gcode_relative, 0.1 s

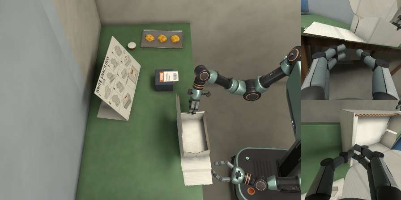R 577 -126 865, 21 47 -86, -20 88 43, 0, tips 0 -1 141, 12 14 149, -12 8 147. L 439 167 761, 95 -32 -5, -30 -92 24, 26, tips 0 22 146, 12 -21 147, -12 -21 147. Base. Camera 653 796 2368, 9 -55 -83, -100 -7 -6

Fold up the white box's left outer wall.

T2 G91 G1 X0.2 Y0.7 Z0.1 A0.0 B0.0 C0.0 S26.1
